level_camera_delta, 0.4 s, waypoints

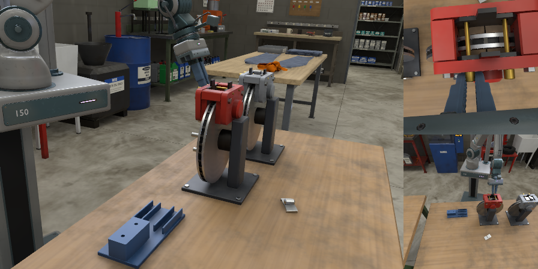R 17 182 950, 39 90 -17, -39 0 -92, 11. Base. Camera 1195, 2 32 95, 100 -5 0

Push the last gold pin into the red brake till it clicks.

R500499500499500499511
